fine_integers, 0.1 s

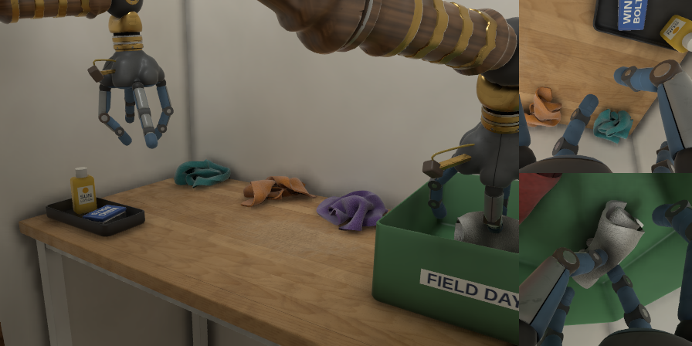R 578 -465 96, 42 -3 -91, 91 -6 42, 4, tips 0 -10 179, 85 0 180, -1 14 181, -84 0 180. L 488 229 185, 8 0 -100, -82 57 -7, 37, tips 0 28 179, 144 0 160, 0 -28 179, -144 0 159. Base. Camera -181 -481 339, 83 50 -25, 52 -86 0
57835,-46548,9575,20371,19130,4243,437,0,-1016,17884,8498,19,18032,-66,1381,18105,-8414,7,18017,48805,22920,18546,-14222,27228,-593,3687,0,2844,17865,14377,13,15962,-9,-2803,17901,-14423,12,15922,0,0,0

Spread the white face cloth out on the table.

59200,-46581,10933,19897,18689,4869,0,0,-780,17762,8459,19,18035,21,1005,17896,-8427,7,18024,48810,22900,18549,-14223,27229,-606,3672,0,2886,17931,14648,13,15702,1,-2791,17904,-14632,12,15721,2,17,2
